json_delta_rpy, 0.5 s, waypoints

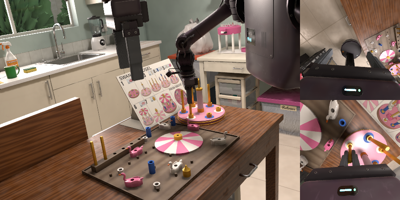R 214 -637 118, 0 -1 -100, -4 -100 1, 11. L 444 159 478, 0 0 -100, 21 -98 0, 110. Base. Camera 424 702 586, -1 -95 -31, -99 6 -13

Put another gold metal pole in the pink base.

{"right": {"position": {"x": -0.1, "y": 0.3, "z": -0.2}, "rotation": {"roll": 0.5, "pitch": 0.1, "yaw": -0.6}, "grip": 0.29}, "left": {"position": {"x": 0.0, "y": 0.6, "z": 0.0}, "rotation": {"roll": -0.2, "pitch": -0.4, "yaw": -0.8}}}
